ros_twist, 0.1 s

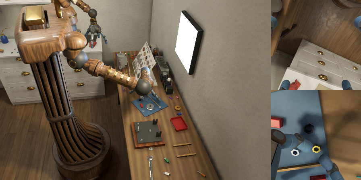R 616 -105 841, 2 -1 -100, 68 73 0, 25, tips 0 -22 163, 137 0 165, 0 22 163, -146 0 158. L 330 529 1127, 0 0 -100, -49 -87 0, 195, tips 0 110 179, 110 0 179, 0 -110 179, -110 0 179. Base. Camera 18 -1461 2166, 27 72 -64, 94 -33 2

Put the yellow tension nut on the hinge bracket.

right_twist: {linear: {x: -0.001, y: 0.003, z: -0.042}, angular: {x: 0.00, y: 0.00, z: 0.00}}
right_gripper: {position: 0.025}
right_thumb: {thumb_x: 0.000, thumb_y: 0.000, thumb_z: 0.000}
right_index: {index_x: 0.000, index_y: 0.000, index_z: 0.000}
right_middle: {middle_x: 0.000, middle_y: 0.000, middle_z: 0.000}
right_ring: {ring_x: 0.000, ring_y: 0.000, ring_z: 0.000}
left_twist: {linear: {x: 0.000, y: 0.000, z: 0.000}, angular: {x: 0.00, y: 0.00, z: 0.00}}
left_gripper: {position: 0.195}
left_thumb: {thumb_x: 0.000, thumb_y: 0.000, thumb_z: 0.000}
left_index: {index_x: 0.000, index_y: 0.000, index_z: 0.000}
left_middle: {middle_x: 0.000, middle_y: 0.000, middle_z: 0.000}
left_ring: {ring_x: 0.000, ring_y: 0.000, ring_z: 0.000}
cmd_vel: {linear: {x: 0.000, y: 0.000}, angular: {z: 0.00}}
